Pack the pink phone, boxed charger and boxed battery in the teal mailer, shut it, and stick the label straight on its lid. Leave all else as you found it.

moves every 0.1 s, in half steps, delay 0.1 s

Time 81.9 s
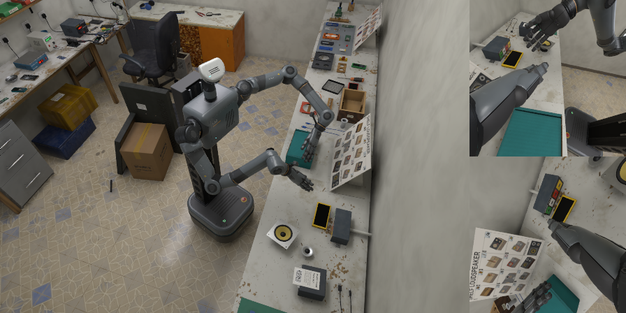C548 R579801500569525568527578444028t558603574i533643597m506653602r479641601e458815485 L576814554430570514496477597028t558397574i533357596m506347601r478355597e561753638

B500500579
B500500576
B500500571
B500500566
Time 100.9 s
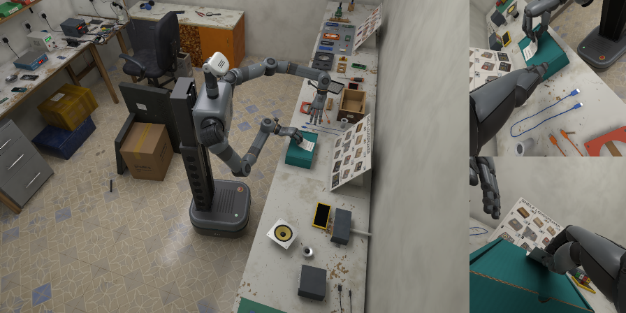C548 R580829577567571478562430463000t517544622i524554624m506557621r487549619e491824517 L613823632508596528526471592028t558397574i533357596m506347601r478355597e538758663

hold
R512490495
R521480491502498499500
R525478490
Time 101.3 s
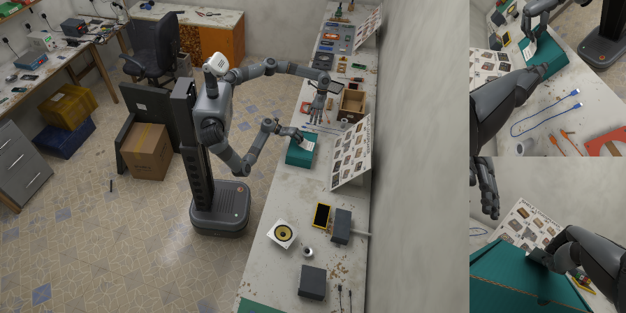C548 R582827576567571478562430463000t517544622i524554624m506557621r487549619e491824517 L613823632508596528526471592028t558397574i533357596m506347601r478355597e538758663

R523478489500500500500
R521478491
R518480492
R516478494
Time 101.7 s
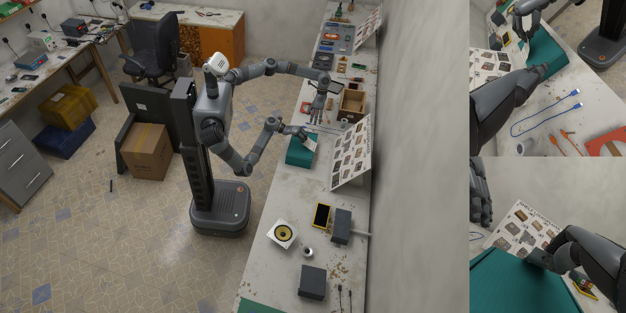C548 R587823575567571479562431463000t517544622i524554624m506557621r487549619e493822516 L613823632508596528526471592028t558397574i533357596m506347601r478355597e538758663

R512476495
R509474498
R506474500
R504474501e513492499
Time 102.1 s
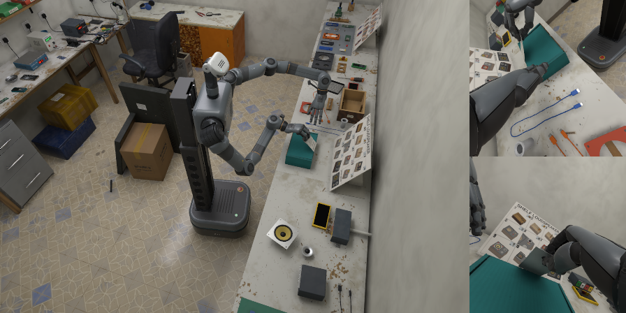C548 R589819574567571479562430463000t517544622i524554624m506557621r487549619e495821517 L613823632508596528526471592028t558397574i533357596m506347601r478355597e538758663

R504476501
R502484500
R500494500
hold
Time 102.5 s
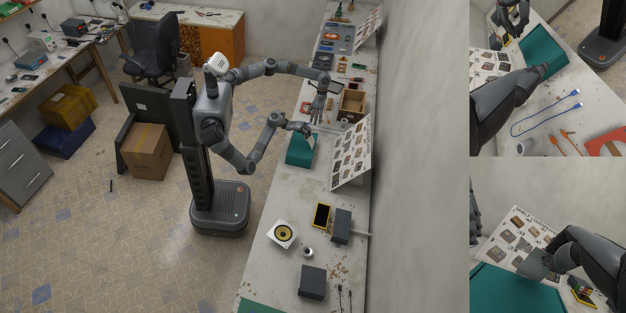C548 R590814574567571479562430463000t517544622i524554624m506557621r487549619e497820517 L613823632508596528526471592028t558397574i533357596m506347601r478355597e538758663

hold
R493508502500492500500
R484516504500486500500t506527486m500490496
R478524505500488500500
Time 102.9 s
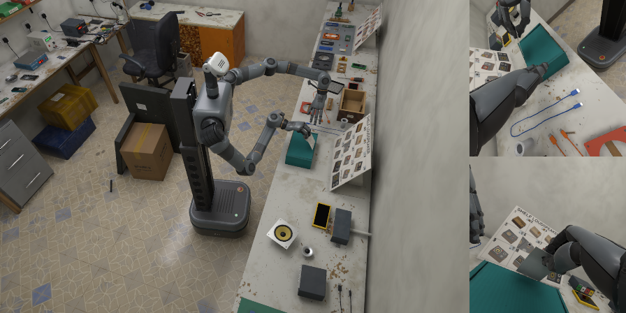C548 R589815574568571481563431466000t517544622i524554624m506557621r487549619e497820516 L613823632508596528526471592028t558397574i533357596m506347601r478355597e538758663

R476528506
R478532507
R482528508
R488518505
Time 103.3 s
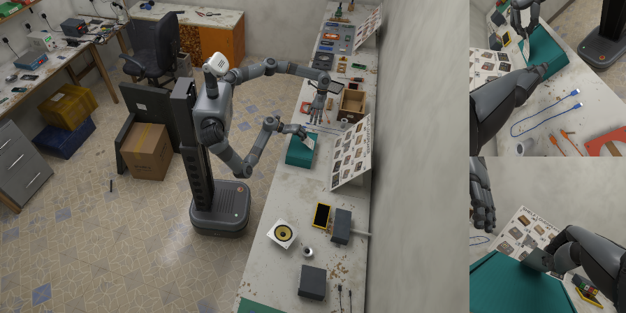C548 R584821576569571484564430468000t517544622i524554624m506556622r487549619e493822513 L613823632508596528526471592028t558397574i533357596m506347601r478355597e538758663

hold
hold
hold
R491502504500504500500
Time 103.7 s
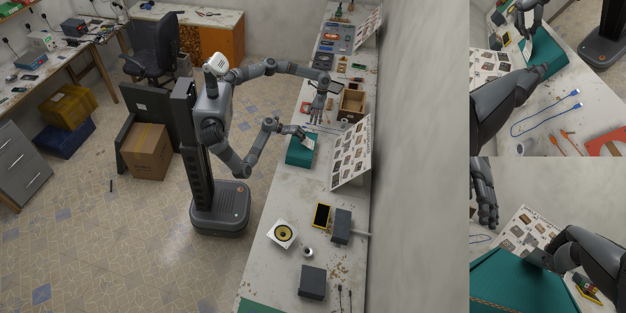C548 R583822576569571484564430468000t517544622i524554624m506556622r487549619e492823513 L613823632508596528526471592028t558397574i533357596m506347601r478355597e538758663

R482506508500506500500
R482514508
R486522507500502500500
R489526503
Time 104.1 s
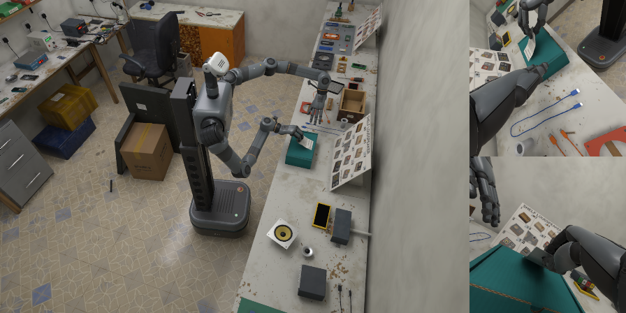C548 R580824577568571482563430466000t517544622i524554624m506556622r487549619e491824515 L613823632508596528526471592028t558397574i533357596m506347601r478355597e538758663

R491524502
hold
hold
R500500500
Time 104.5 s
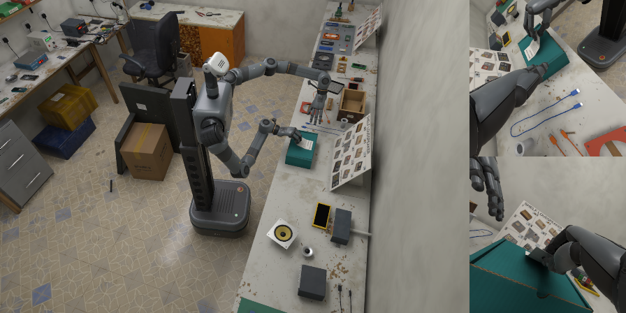C548 R579828578568571482563430466000t517544622i524554624m506556622r487549619e489825515 L613823632508596528526471592028t558397574i533357596m506347601r478355597e538758663

hold
hold
hold
L492502483
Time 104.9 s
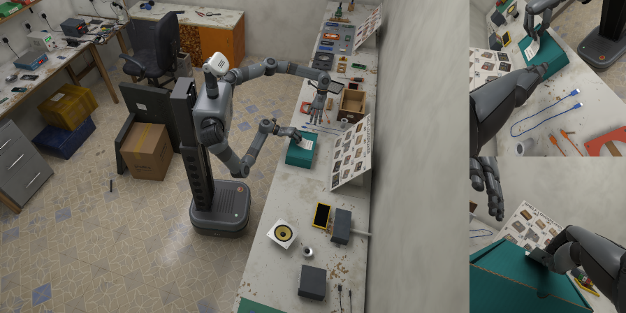C548 R579828578568571482563430466000t517544622i524554624m506556622r487549619e489825515 L613823632508596528526471592028t558397574i533357596m506347601r478355597e538758663

L481506462500498500500
L468508440
L461510426500496500500
L457512417500496500500
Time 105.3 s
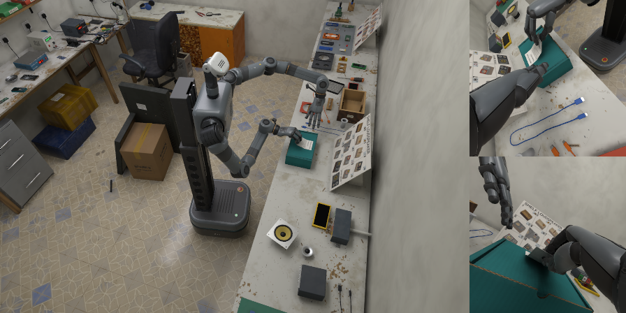C548 R579828578568571482563430466000t517544622i524554624m506556622r487549619e489825515 L608824622508596528525471592028t558397574i533357596m506347601r478355597e537757665

L457514417500496500500
L465516427
L472516439
L479516451
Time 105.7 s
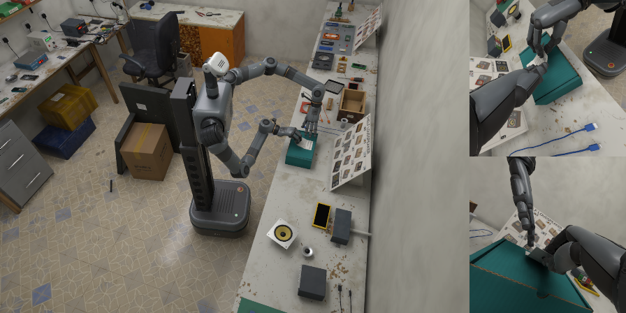C548 R579828578568571482563430466000t517544622i524554624m506556622r487549619e489825515 L601827607508595529523470593028t558397574i533357596m506347601r478355597e538757664

L485516463
L491520477
Rt506527486i498477488m500490494 L498522493
L501522502
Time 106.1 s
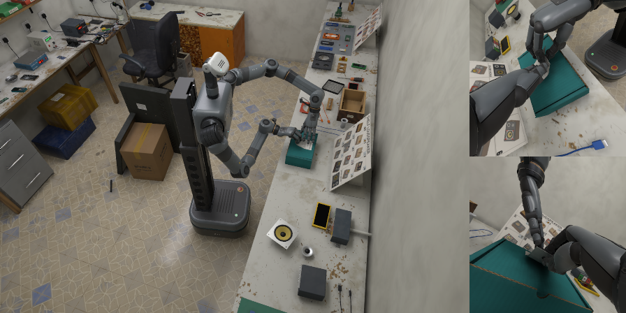C548 R579828578568571482563430466000t517544622i524554624m506556622r487549619e489825515 L597831599507595529523470593028t558397574i533357596m506347601r478355597e539758661

L502518507
L502518507i500501501
L500518506i500501502m500501501
L500516506i500501502
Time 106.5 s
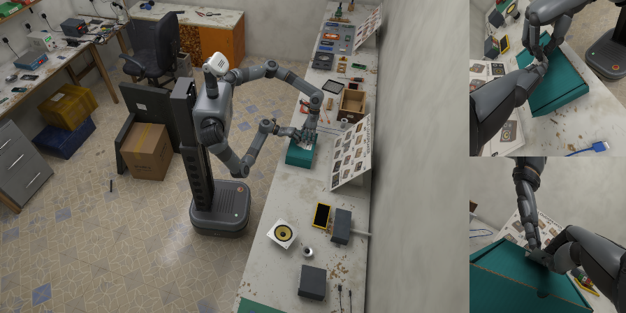C548 R579829578568571482563430466000t516544622i524553624m506556622r487549619e489825515 L598834600507596527523472593030t558397574i534356594m506345599r478355597e539760661

hold
Li500503504m500504504
Lm500504505
Lm500504505
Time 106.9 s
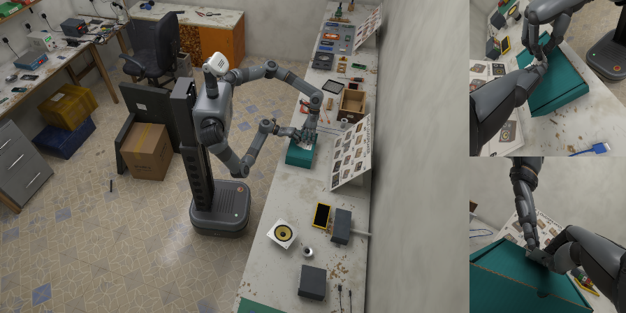C548 R579829578568571482563430466000t516544622i524553624m506556622r487549619e489825515 L598835600507596525523474594030t558397574i534355594m506345599r478355597e539761661

Lm500504505
Rt505522490i499483491m500492496 Lm500505506
R500500500t502508498i500494498m500497499 Li500504504
R500502500t500499500i500501500m500501500r500501500 L499512504m500506506
R500504500t500499500i500501500r500502500 Li499504505m500506506
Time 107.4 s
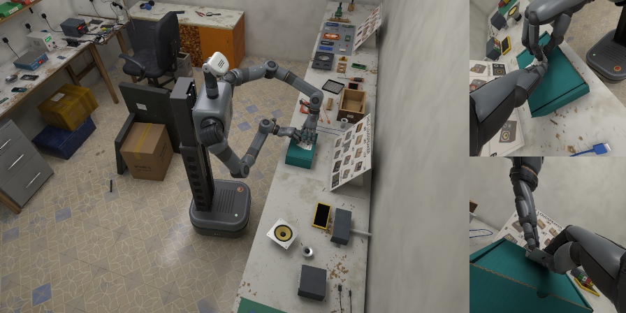C548 R579829578568571482563430466000t516543623i524554624m506557622r487549619e489825515 L598835600507597525523474594030t558397574i534356595m506346600r478355597e539762661

Rt500499500i500502500m500502500r500503500 L500512506i499505506m500506506
R502504500t500499499i500503500m500503500r500503500 L502514507m500506507
R500506500t500493499i501506500m500507500r499508501e505498497 Lm500506507
R493504502t501488499i501508500m500508501r499511502 L500514506508498500500
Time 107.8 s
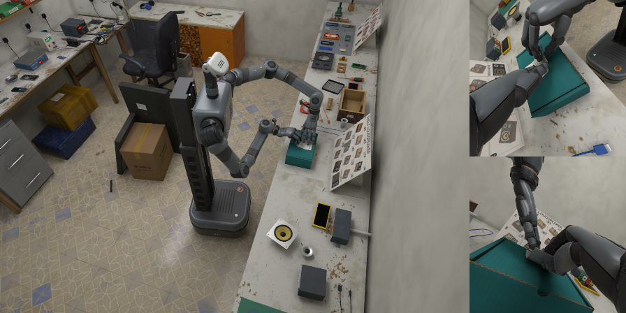C548 R579829578568571482563430466002t516539623i524556624m506559622r487552618e489825515 L598835600507597525523474594028t558397574i533358597m506346599r478355597e539762661

R489500503t501487500i501507501m500506502r499511502 Lm500507508
R486498507t501490501m500502502 L500512506
R481496512t500493500m500499501r500504501 Li500503502m500508509
R479496511t500495500i500501500 L500512506i500502501
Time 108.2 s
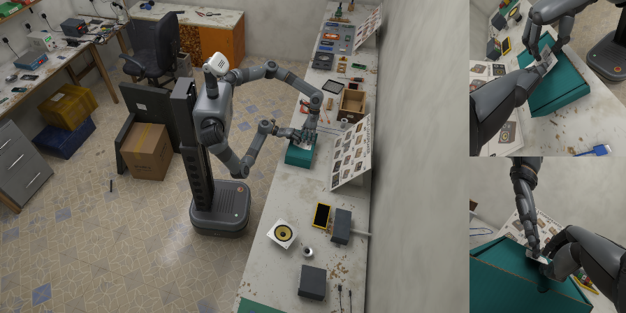C548 R577830578568571482563430466021t518527623i525564625m506566624r486564621e489825515 L598835600506597524523475594028t558397574i533359599m506345599r478355597e538762662

R479498509t499496500
R479498509t499497501 Li500501501m500509510
R484500506t499501501 Li500499499
R495502503t500504500 Li500498498
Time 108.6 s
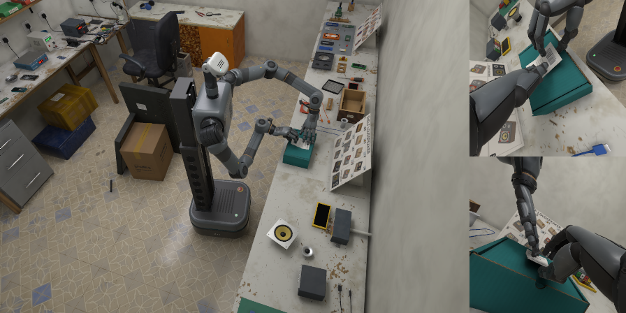C548 R572829580568571482563430466025t517523623i525565625m506565624r486565621e487826515 L597835600507597524523475594027t558397574i533361600m506345599r478355597e538762662

Rt500505500 Li500497498m500510511
Li500498498
Li500498499
Li500499499
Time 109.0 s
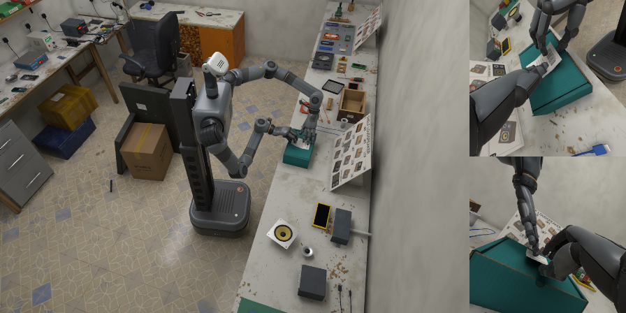C548 R572829580568571482563430466021t517528624i525565625m506565624r486565621e486826515 L597835600507597524523475594028t558397574i533358597m506346600r478355597e538762662

hold
Li500499498
Li500499498
Li500498497
R504504499 Lm500510510
hold
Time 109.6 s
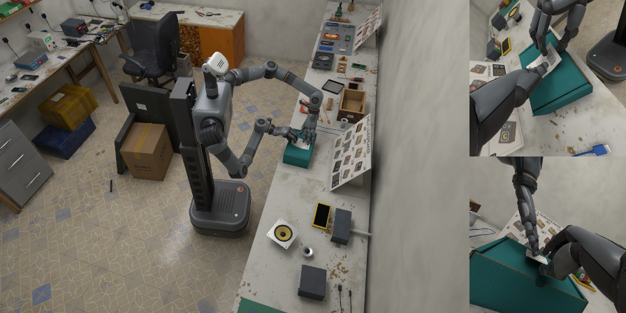C548 R572829580568571482563430466020t517528624i525565625m506565624r486565621e486826515 L597835600507597524523475594028t558397574i533360600m506346600r478355597e538762662

hold
Lm500512511
hold
R495498503496500501500t500494500i501506500m500506500r499506500
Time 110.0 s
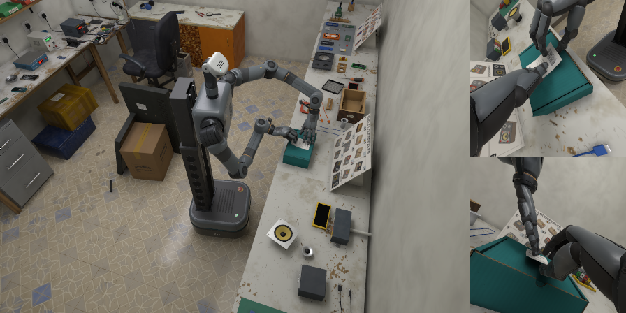C548 R572830580568571482563430466020t517528624i525565625m506565624r486565621e486826515 L597835600507597524523475594027t558397574i533360600m506347600r478355597e538762662

R483492510489498503500t500489500i501512500m500512500r499511500 Lm500512512
R474484506484496504500t500489500i501512500m500512500r499511500 Lm500513512
R471478493486498505500
R471472468490498506500r500503500 L503510503511500499500
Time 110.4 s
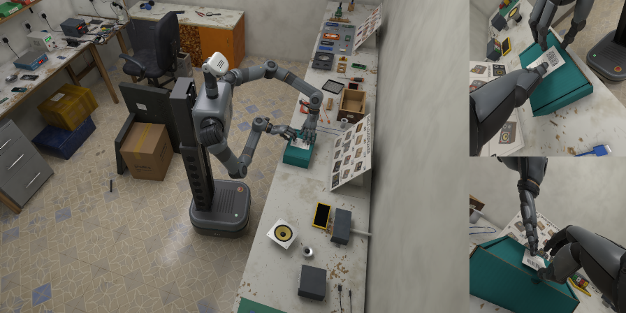C548 R568827581567570477565429473042t517518624i526576625m506576624r485576621e486826516 L597835600507597524523475594027t558397574i533360600m506347601r478355597e539762662

R472466439e484500442 L504504499511504499500m500513513
R478466416501500504500e477496426 L500500500511504499500
R484468407504502509500e472494425 L489498503508502500500m500512512
R489470404505502514500e468492430 L475498510m500510509
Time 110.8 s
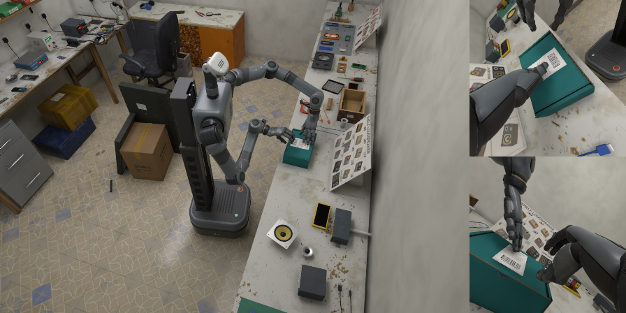C548 R562820566564573477568431474045t517516624i526578625m506578624r485577621e482826505 L597834598508596525526474593025t558397574i533360600m506351605r478355597e539761661

R491472407505500514500e466488431 L465502518
R493472405505500514500e463484433 L464506520m500504503
R493472405505500514500e462482437 L469512517
R494476418503502511500e468482448 L480520514m500501502
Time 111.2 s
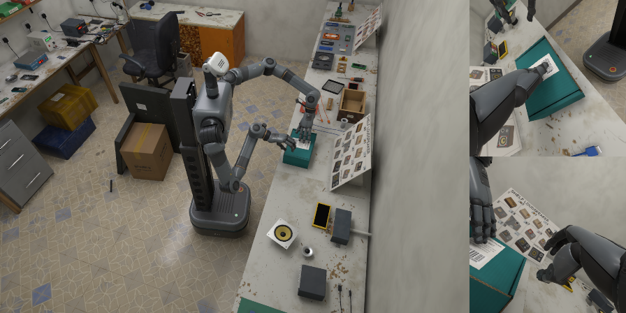C548 R560815546556580480575440472045t517516624i526578625m506578624r485577621e475823489 L591833601508596526525473593023t558397574i533360600m506355609r478355597e536759666

R497482437502502509500 L492530515
R499490463500500506500 L497532514m500502502
R502498484 Lm500502502
L493518504m500502502
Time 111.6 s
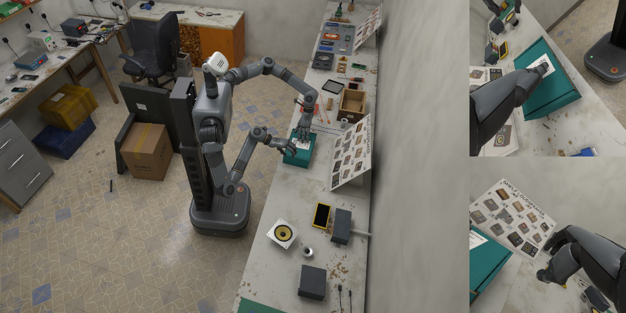C548 R559811535551584481579445471045t517516624i526578625m506578624r485577621e469820481 L590835603508597523524476594026t558397574i533360600m506349604r478355597e534760669

L490504498m500501502
L480496499m500501502
L466494504m500501502
L460498512e487476519
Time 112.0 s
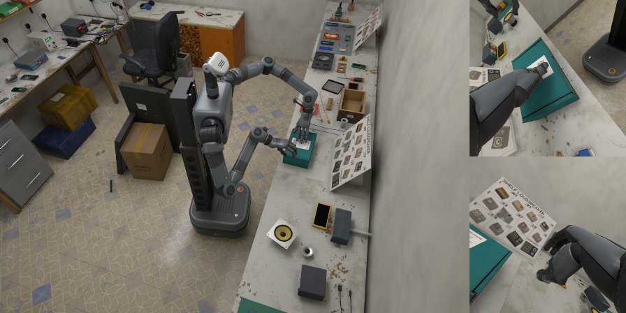C548 R559812534551584481579445471045t517516624i526578625m506578624r485577621e469820481 L587834603507596525525474593027t558397574i533360600m506348603r478355597e534759670

L460504519
L471514517
R500500500 L488524515m500501500
L497526512m500501500
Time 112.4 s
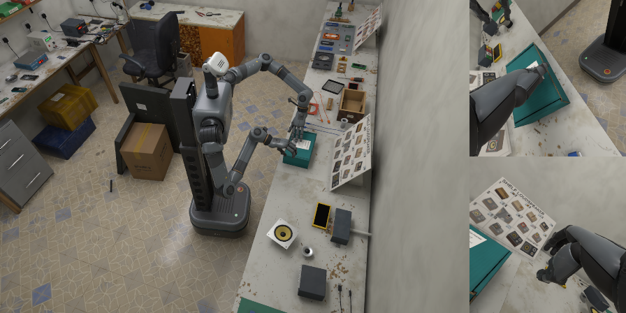C548 R559811534551584481578445471045t517516624i526578625m506578624r485577621e469820481 L581835606508596526525472593027t558397574i533360600m506347602r478355597e531756674

Lm500503503
L497510503m500502502
L495498497m500504503
L495484497m500503502
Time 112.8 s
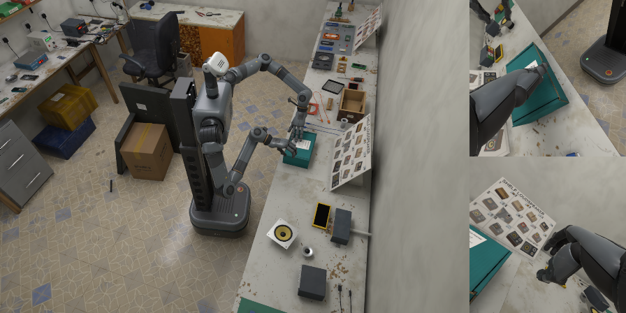C548 R559812534551584481579445471045t517516624i526578625m506578624r485577621e469820481 L581835606508597524525474593028t558397574i533360600m506346600r478355597e530757675

L499470504m500504502
L505454520m500501499
L513442536m500498496
L521444557m500497497
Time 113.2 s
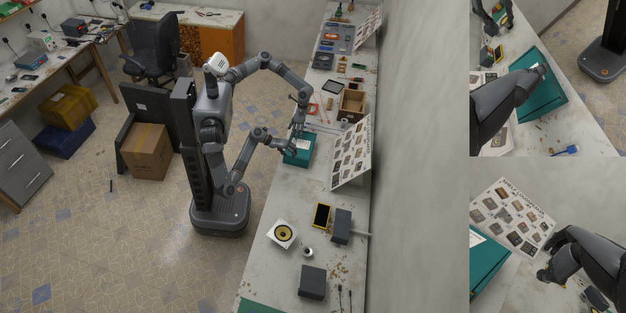C548 R559812534551584481579445471045t517516624i526578625m506578624r485577621e469820481 L581828609508596528526471592025t558397574i533360600m506350604r478355597e529754676

L526456575
L531466582
L530470584
L529470582
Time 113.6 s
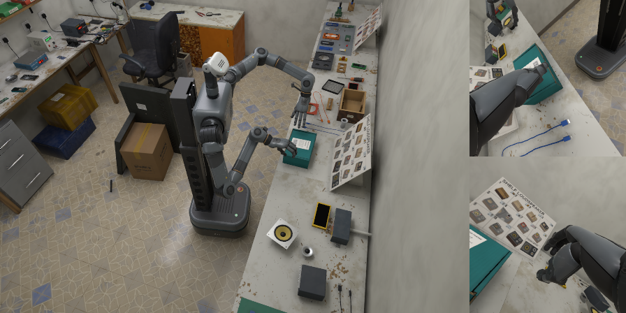C548 R559812534551584481579445471045t517516624i526578625m506578624r485577621e469820481 L587819624508596528526471592027t558397574i533360600m506348601r478355597e524750680

L529470582
L523474570
L517480554
L511488532
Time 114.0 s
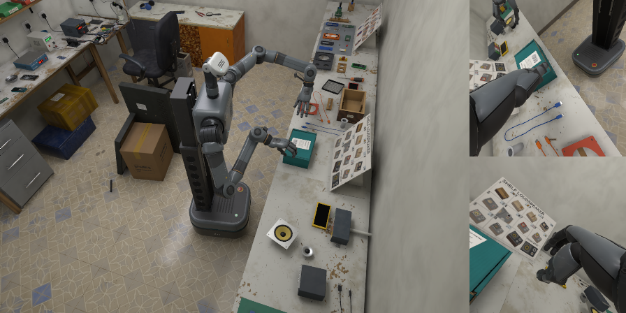C548 R559812534551584481579445471045t517516624i526578625m506578624r485577621e469820481 L592813640508596528526471592027t558397574i533360600m506348602r478355597e521748683

L505496512
hold
hold
hold
